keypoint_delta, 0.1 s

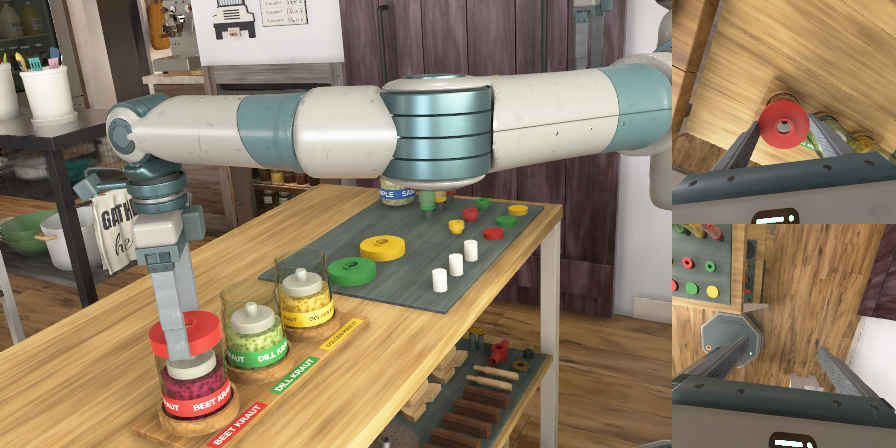R 563 255 1619, 0 100 0, 53 0 85, 128. L -232 399 771, -1 100 0, -7 0 100, 87. Base. Camera 532, -3 34 94, 100 10 0

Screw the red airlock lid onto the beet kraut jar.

R500500500 L499500501536500508471499491 B500500500
